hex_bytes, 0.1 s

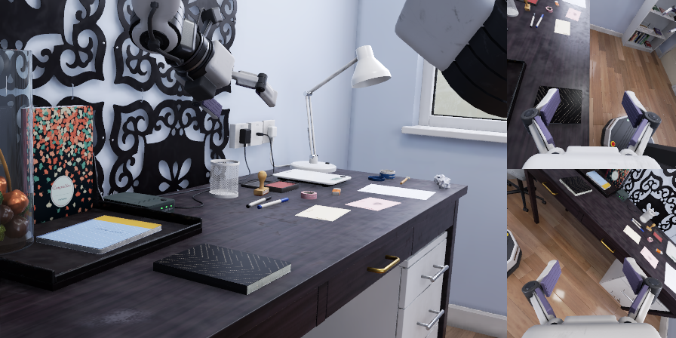R 655 108 1195, -85 51 9, -15 -42 89, 96. L -10 63 1010, 57 54 62, 81 -25 -53, 96. Camera 1112, 1 16 99, 100 -5 0

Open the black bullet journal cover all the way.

8008008008008008000007F27EB84F7DD73B9DB000
